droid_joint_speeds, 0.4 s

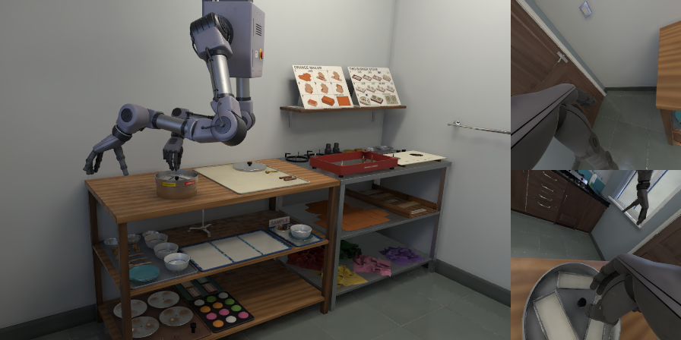R joints -10 1 106 40 -95 -84, 313 -168 129, -1 3 -100, 2 100 3, 25, tips 15 27 125, 22 67 125, 5 67 125, -11 40 66, -27 38 59. L joints -26 25 126 13 -62 16, 353 346 232, 0 0 -100, -100 0 0, 96, tips 15 12 123, 26 -105 124, 5 -106 125, -16 -106 122, -40 -102 103. Torso joints 695. Base. Camera -378 1613 593, 17 -95 -24, -98 -18 3

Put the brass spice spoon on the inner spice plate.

[-0.01, 0.01, 0.25, 0.03, -0.18, 0.16, 0.74, 0.000, 0.000, 0.000, 0.000, 0.000, 0.000, 0.000, 0.000, 0.000, 0.000, 0.000, 0.000, 0.000, 0.000, 0.000, 0.00, 0.00, 0.00, 0.00, 0.00, 0.00, 0.00, 0.000, 0.000, 0.000, 0.000, 0.000, 0.000, 0.000, 0.000, 0.000, 0.000, 0.000, 0.000, 0.000, 0.000, 0.000, 0.000, 0.000, 0.000, 0.000]
